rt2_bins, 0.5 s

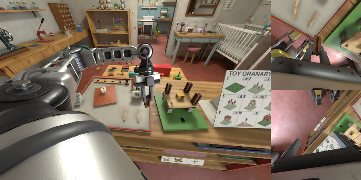R 343 -212 386, 0 0 -100, 0 100 0, 110. L 349 211 156, -22 -35 -91, 85 -52 -1, 23. Base. Head 43 43. Camera 100 57 482, 53 50 -68, 69 -73 0

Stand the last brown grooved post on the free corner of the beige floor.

0 128 128 128 128 128 128 0 196 77 147 129 127 94 224 128 128 128 128 128
